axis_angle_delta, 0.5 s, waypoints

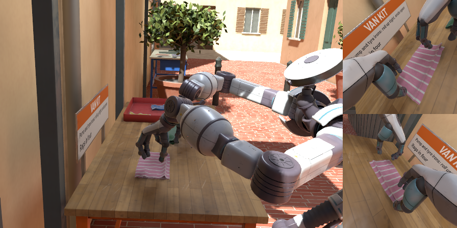R 747 -68 937, 0 0 -100, 84 54 0, 51, tips 21 22 153, 30 94 154, 6 94 154. L 807 128 938, 1 1 -100, -84 54 0, 52, tips 21 -22 153, 30 -94 155, 6 -94 155. Base. Camera 749 1429 1459, 0 -97 -26, -100 -1 4

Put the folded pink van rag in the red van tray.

right position: 0.9 3.3 -0.1; rotation: 0.00 -0.01 1.00 27.5; gripper: 5.1; thumb: 0.0 0.0 0.0; index: 0.0 -0.1 0.0; middle: 0.0 -0.1 0.0
left position: 4.6 -3.4 -0.1; rotation: 0.01 0.02 -1.00 27.6; gripper: 5.1; thumb: 0.0 0.0 0.0; index: 0.0 0.0 0.0; middle: 0.0 0.0 0.0
base: 0.0 0.0 0.0
